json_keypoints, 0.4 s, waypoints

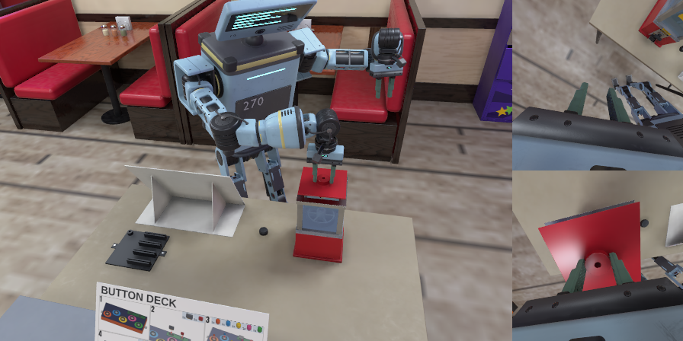R 539 -53 304, 0 0 -100, -69 -72 0, 43. L 377 370 429, 15 -8 -99, -43 -90 1, 36. Base. Camera 1305 -739 1074, -71 40 -58, 52 85 -5
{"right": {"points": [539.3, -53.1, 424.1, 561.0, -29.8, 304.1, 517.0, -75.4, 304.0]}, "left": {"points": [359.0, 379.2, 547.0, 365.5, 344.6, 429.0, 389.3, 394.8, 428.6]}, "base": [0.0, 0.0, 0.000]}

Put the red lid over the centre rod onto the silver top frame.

{"right": {"points": [539.7, -53.3, 415.8, 557.9, -33.6, 295.8, 520.7, -72.0, 295.8]}, "left": {"points": [358.9, 379.2, 547.1, 365.4, 344.6, 429.1, 389.2, 394.8, 428.8]}, "base": [0.0, 0.1, 0.000]}
